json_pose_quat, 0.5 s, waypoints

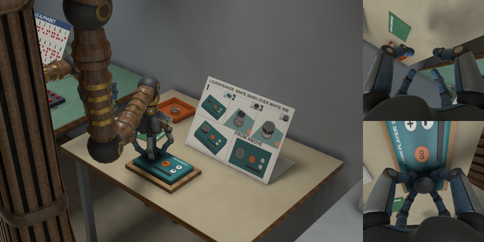R 407 59 70, 0 0 -100, -81 59 0, 54, tips 0 -36 178, 37 -1 177, 0 37 178, -36 0 178. L 356 342 162, 48 17 -86, -84 -17 -51, 72, tips 0 46 179, 46 0 179, 0 -46 179, -46 0 179. Base. Camera -458 -1544 1286, 46 73 -51, 84 -54 -2
{"right": {"position": [0.407, 0.059, 0.070], "rotation": [0.000, 0.455, -0.891, -0.001], "gripper": 0.054, "thumb": [0.000, -0.036, 0.178], "index": [0.037, -0.001, 0.177], "middle": [0.000, 0.037, 0.178], "ring": [-0.036, 0.000, 0.178]}, "left": {"position": [0.356, 0.342, 0.162], "rotation": [0.226, -0.753, 0.602, -0.139], "gripper": 0.072, "thumb": [0.000, 0.046, 0.179], "index": [0.046, 0.000, 0.179], "middle": [0.000, -0.046, 0.179], "ring": [-0.046, 0.000, 0.179]}, "base": [0.000, 0.000, 0.000]}

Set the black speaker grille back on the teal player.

{"right": {"position": [0.407, 0.058, 0.070], "rotation": [0.000, 0.001, -1.000, 0.000], "gripper": 0.039, "thumb": [0.001, -0.024, 0.173], "index": [0.022, 0.001, 0.171], "middle": [0.001, 0.020, 0.171], "ring": [-0.023, -0.002, 0.172]}, "left": {"position": [0.355, 0.341, 0.162], "middle": [0.000, -0.046, 0.178]}}
